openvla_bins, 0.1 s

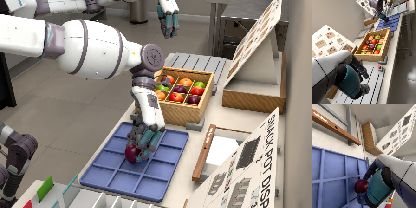R -55 127 983, -44 87 24, 46 44 -77, 24, tips 22 27 153, 22 88 155, 9 55 79. L 48 -302 1512, 1 87 50, -45 -44 77, 16, tips 22 -40 153, 34 -76 155, 9 -76 154. Base. Camera 1459, -1 -86 -50

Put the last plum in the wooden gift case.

128 116 121 128 128 128 20 128 128 128 128 128 128 128 128 128 128 128 128 128 128 128 33 128 128 128 128 128 128 128 128 128 128 128 128
